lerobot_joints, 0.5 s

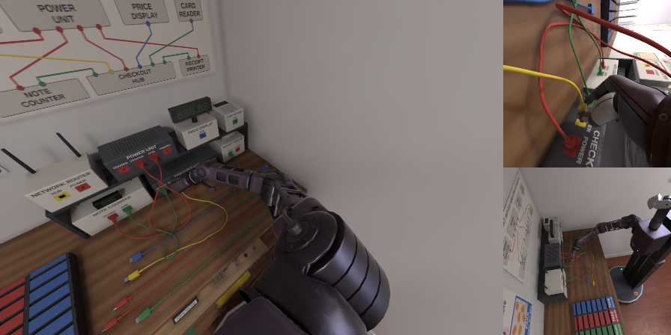R joints 36 41 -41 74 80 -35 -93, 618 -227 53, 69 -13 -71, 19 98 0, 3, tips 13 28 104, 13 50 105, 5 38 53, -9 36 47, -18 35 43. Torso joints 699. Base. Head -52 45. Camera 101 -67 622, 43 -56 -71, -79 -61 0
{"j1.pos": 36.3, "j2.pos": 41.4, "j3.pos": -40.8, "j4.pos": 74.0, "j5.pos": 80.2, "j6.pos": -35.4, "j7.pos": -93.3, "grip.pos": 4, "thumb_x.pos": 12.5, "thumb_y.pos": 28.4, "thumb_z.pos": 104.2, "index_x.pos": 13.1, "index_y.pos": 50.0, "index_z.pos": 105.3, "middle_x.pos": 5.3, "middle_y.pos": 37.9, "middle_z.pos": 52.7, "ring_x.pos": -8.9, "ring_y.pos": 35.9, "ring_z.pos": 46.9, "little_x.pos": -18.4, "little_y.pos": 35.2, "little_z.pos": 42.8, "t1.pos": 698.8, "forward.pos": 0.0, "left.pos": 0.0, "turn_left.pos": 0.0, "pan.pos": -52.1, "tilt.pos": 44.9}

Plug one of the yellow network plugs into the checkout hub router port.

{"j1.pos": 36.8, "j2.pos": 39.1, "j3.pos": -40.6, "j4.pos": 70.0, "j5.pos": 82.7, "j6.pos": -35.4, "j7.pos": -98.2, "grip.pos": 0, "thumb_x.pos": 13.5, "thumb_y.pos": 36.4, "thumb_z.pos": 101.2, "index_x.pos": 15.1, "index_y.pos": 41.0, "index_z.pos": 102.3, "middle_x.pos": 5.3, "middle_y.pos": 37.9, "middle_z.pos": 52.7, "ring_x.pos": -9.0, "ring_y.pos": 36.1, "ring_z.pos": 46.6, "little_x.pos": -17.9, "little_y.pos": 34.4, "little_z.pos": 42.9, "t1.pos": 698.9, "forward.pos": 0.0, "left.pos": 0.1, "turn_left.pos": 0.0, "pan.pos": -51.9, "tilt.pos": 44.9}
